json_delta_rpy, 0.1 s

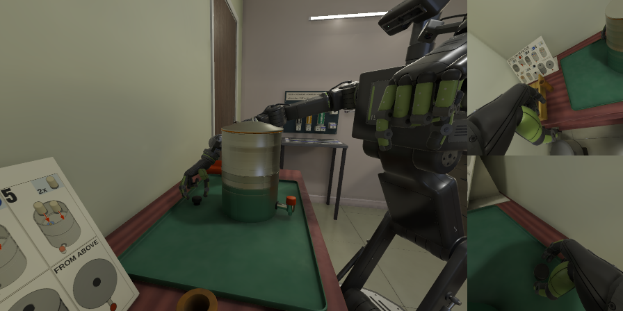R 690 -223 39, -2 42 -91, 99 -10 -6, 50, tips 15 15 124, 23 79 125, 6 79 125, -10 40 66, -22 39 59. L 444 296 316, 0 0 -100, -98 18 0, 40, tips 15 -9 124, 14 -85 126, 6 -43 74, -10 -40 66, -21 -39 60. Base. Camera 766 503 359, -28 -93 -23, -96 28 1

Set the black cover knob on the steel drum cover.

{"right": {"position": {"x": -0.3, "y": -0.1, "z": -2.1}, "grip": 0.51}}
